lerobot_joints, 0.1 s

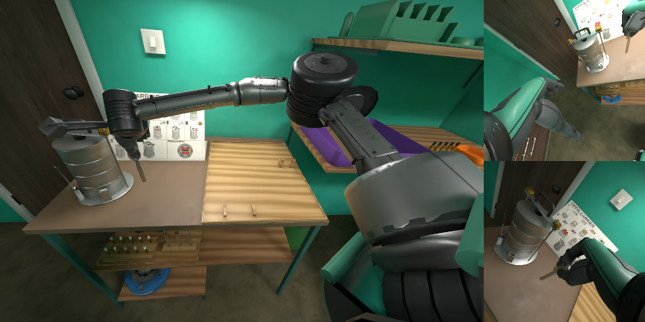R joints 119 27 -111 95 54 -64 86, 632 -53 215, 25 -1 -97, 96 -7 25, 0, tips 15 37 124, 24 52 126, 7 52 125, -10 43 56, -22 42 51. L joints 71 55 -25 122 66 -111 43, 458 244 330, 0 0 -100, -100 0 0, 96, tips 15 12 123, 21 -106 124, 4 -106 125, -13 -107 122, -28 -104 102. Torso joints 233. Base. Head -35 29. Camera 135 -52 500, 64 -50 -58, -57 -82 8
{"right_j1.pos": 118.7, "right_j2.pos": 27.5, "right_j3.pos": -110.9, "right_j4.pos": 95.5, "right_j5.pos": 54.5, "right_j6.pos": -64.3, "right_j7.pos": 85.8, "right_grip.pos": 0, "right_thumb_x.pos": 15.2, "right_thumb_y.pos": 36.9, "right_thumb_z.pos": 124.4, "right_index_x.pos": 23.9, "right_index_y.pos": 52.0, "right_index_z.pos": 125.5, "right_middle_x.pos": 7.2, "right_middle_y.pos": 52.3, "right_middle_z.pos": 125.4, "right_ring_x.pos": -9.9, "right_ring_y.pos": 43.1, "right_ring_z.pos": 55.6, "right_little_x.pos": -21.7, "right_little_y.pos": 41.7, "right_little_z.pos": 50.7, "left_j1.pos": 71.5, "left_j2.pos": 55.0, "left_j3.pos": -25.2, "left_j4.pos": 122.1, "left_j5.pos": 65.8, "left_j6.pos": -110.6, "left_j7.pos": 43.4, "left_grip.pos": 100, "left_thumb_x.pos": 15.1, "left_thumb_y.pos": 12.0, "left_thumb_z.pos": 123.1, "left_index_x.pos": 21.1, "left_index_y.pos": -105.7, "left_index_z.pos": 124.2, "left_middle_x.pos": 4.0, "left_middle_y.pos": -106.2, "left_middle_z.pos": 125.3, "left_ring_x.pos": -12.5, "left_ring_y.pos": -106.9, "left_ring_z.pos": 121.5, "left_little_x.pos": -28.1, "left_little_y.pos": -104.4, "left_little_z.pos": 102.2, "t1.pos": 232.6, "forward.pos": 0.0, "left.pos": 0.0, "turn_left.pos": 0.0, "pan.pos": -35.1, "tilt.pos": 29.4}

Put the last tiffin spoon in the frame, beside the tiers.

{"right_j1.pos": 116.5, "right_j2.pos": 18.7, "right_j3.pos": -110.1, "right_j4.pos": 87.5, "right_j5.pos": 54.0, "right_j6.pos": -62.9, "right_j7.pos": 86.0, "right_grip.pos": 0, "right_thumb_x.pos": 16.1, "right_thumb_y.pos": 48.7, "right_thumb_z.pos": 120.4, "right_index_x.pos": 22.7, "right_index_y.pos": 46.5, "right_index_z.pos": 123.1, "right_middle_x.pos": 6.0, "right_middle_y.pos": 46.7, "right_middle_z.pos": 122.3, "right_ring_x.pos": -10.0, "right_ring_y.pos": 43.4, "right_ring_z.pos": 55.5, "right_little_x.pos": -21.3, "right_little_y.pos": 41.7, "right_little_z.pos": 50.7, "left_j1.pos": 71.7, "left_j2.pos": 55.0, "left_j3.pos": -25.1, "left_j4.pos": 122.1, "left_j5.pos": 65.9, "left_j6.pos": -110.7, "left_j7.pos": 43.4, "left_grip.pos": 100, "left_thumb_x.pos": 15.1, "left_thumb_y.pos": 12.0, "left_thumb_z.pos": 123.1, "left_index_x.pos": 21.1, "left_index_y.pos": -105.7, "left_index_z.pos": 124.2, "left_middle_x.pos": 4.0, "left_middle_y.pos": -106.2, "left_middle_z.pos": 125.3, "left_ring_x.pos": -12.5, "left_ring_y.pos": -106.9, "left_ring_z.pos": 121.5, "left_little_x.pos": -28.1, "left_little_y.pos": -104.4, "left_little_z.pos": 102.2, "t1.pos": 231.7, "forward.pos": -0.1, "left.pos": -0.1, "turn_left.pos": 0.0, "pan.pos": -35.0, "tilt.pos": 29.4}
